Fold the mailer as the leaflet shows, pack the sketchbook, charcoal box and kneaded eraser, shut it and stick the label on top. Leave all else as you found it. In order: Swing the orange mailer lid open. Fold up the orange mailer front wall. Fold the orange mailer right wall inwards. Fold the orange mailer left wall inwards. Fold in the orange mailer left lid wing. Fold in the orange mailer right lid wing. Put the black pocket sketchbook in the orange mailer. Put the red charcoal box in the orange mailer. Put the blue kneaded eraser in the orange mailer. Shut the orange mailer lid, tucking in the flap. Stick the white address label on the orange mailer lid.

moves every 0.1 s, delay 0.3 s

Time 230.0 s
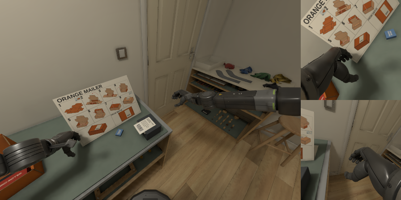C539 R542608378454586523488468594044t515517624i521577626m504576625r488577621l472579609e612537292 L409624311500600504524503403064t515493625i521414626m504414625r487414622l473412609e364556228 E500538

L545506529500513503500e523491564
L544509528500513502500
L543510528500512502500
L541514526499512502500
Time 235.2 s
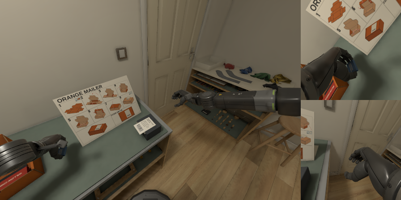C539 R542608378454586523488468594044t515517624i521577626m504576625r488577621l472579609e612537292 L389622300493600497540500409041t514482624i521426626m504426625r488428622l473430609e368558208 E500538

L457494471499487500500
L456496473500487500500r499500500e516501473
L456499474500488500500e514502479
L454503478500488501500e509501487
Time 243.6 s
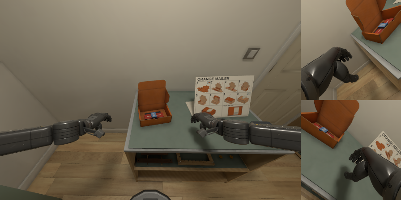C539 R564616334497598521483479596044t515517624i521577626m504576625r488577621l472579609e633543263 L439616334504598521483521404063t515493624i521414625m504415625r488414622l473412609e369550261 E500538

Rt500499500i500501500
Rt500494501i500507501m500504501r500502501
Rt500484501i500517501m500514501r500509502l500505500
Rt500476500i500524499m500523501r500516501l500513498
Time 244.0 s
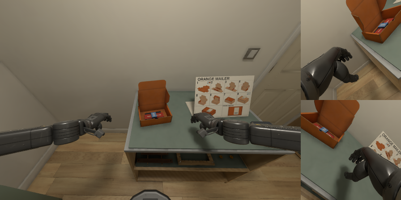C539 R564616334496598521483479596044t515517624i521577626m504576625r488577621l472579609e632543263 L439616334504598521483521404063t515493624i521414625m504415625r488414622l473412609e369550261 E500538

Rt500477497m500524499r500524500l500518496
Rt500486497i500511497m500516498r500520499l501517495
Rm500508499l500513495
Ri500503499r500505499
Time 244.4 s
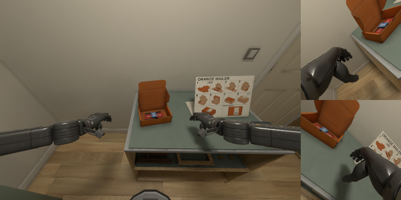C539 R564616334497598521483479596085t515497625i521598626m504595627r488590623l472588608e633543263 L439616334504598521483521404063t515493624i521414625m504415625r488414622l473412609e369550261 E500538

hold
hold
hold
hold
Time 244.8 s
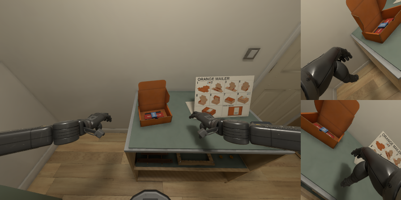C539 R564616334497598521483479596096t515488623i521606624m504607625r488607622l472603603e633543263 L439616334504598521483521404063t515493624i521414625m504415625r488414622l473412609e369550261 E500538

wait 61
R486486509500499500500t500511502i500490502m500494500r500494500l500495502e495498512 L508503517496503494500t500505500i500494500m500494500r500494500l499495499
R472472518500497499500t500517502i500484502m500488500r500489500l500491504e488495525 L516507534492505488500t500508500i500492500m500491500r500491500l499492498
R466469524499496499500t500516501i500486501m500488500r500489500l500490505e485493530 L520508541491505485500l500494498
R466471524499496499500t500511500i500490500m500488500r500489500l500490503 L520507540492506485500
R469474521t500510500i500491500m500488500r500489500l500488501 L518506535493505486500
R474477518500498500500t500513500i500490500m500488500r500489500l500488500 L515504529494504488500e519495528
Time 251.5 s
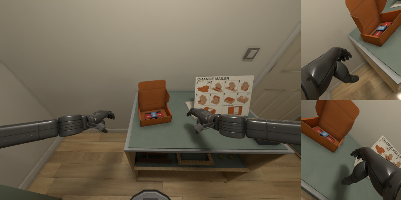C539 R557609339497598520480479596080t515500625i521593626m504598625r488598622l473594607e628541272 L444618343516598513480516403076t515498625i521408625m504408625r488407622l472406607e373548271 E500538

R477479515500497500500t500512500i500490500m500488500r500489500l500490500 L514504526494504490500e517500523
R479480515t500510500i500489500m500488500r500488500l500489500 L514503525495503490500e515510520
R480482515500498500500t500509500i500487500m500488500r500488500l500495500 L514503524496503491500e513522517
R480486514500498500500t500508500i500493500m500489500r500488500l500496500 L513506522495503491500e510533512
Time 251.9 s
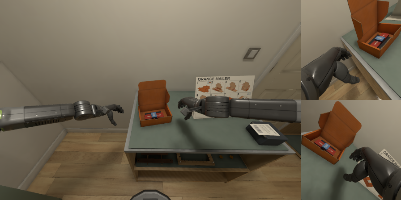C540 R544598348497598519476481595052t515515625i521581626m504583625r488584622l473579609e619534282 L453621356535594500475509403080t515501624i521406625m504406625r488405622l473405607e382545282 E500538

R475479518501497500500t500503500i500495500m500495500r500494500l500497500 L516504526494504489500e516539515
R470476522500497499500t500502499i500497499r500496500 L521506531493505487500e528543523
R466474526500497499500t500501500i500498500m500499500 L527507533492506485500
R465475528500496499500 L531506531492506485500
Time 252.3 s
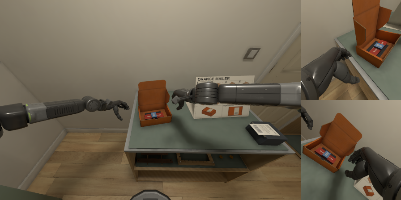C540 R535591355496598519473481594028t515526625i521568626m504568626r488569622l473571609e611529289 L459623367548587490472505404080t515501624i521406625m504406625r488405622l473405607e388559290 E500538

R465476527500496500500t500501500 L531510520494504489500
R466477527500497500500 L529516508
R465478528500497499500e460494517 L518514501
R464480529500497499500e457496516
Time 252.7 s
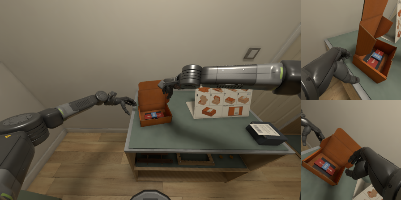C540 R520581367497598518467482593025t515527625i521566626m504567625r488567622l473569609e596523297 L472626380563573475464500407080t515501624i521406625m504406625r488405622l473405607e406575300 E500538

R464485531500497500500
R466493533500496500500
R477505525 L501499500
R491516512
